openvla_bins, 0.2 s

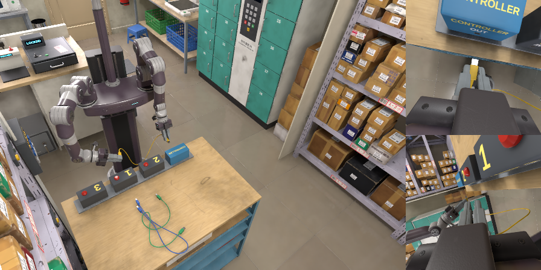R -478 135 1572, 86 11 50, -41 74 54, 7. L -234 22 1778, 15 91 38, -80 34 -50, 15. Base. Camera 1358, 5 -71 -70

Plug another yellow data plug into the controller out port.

128 138 140 140 136 111 0 136 147 131 122 139 117 0 128 128 128
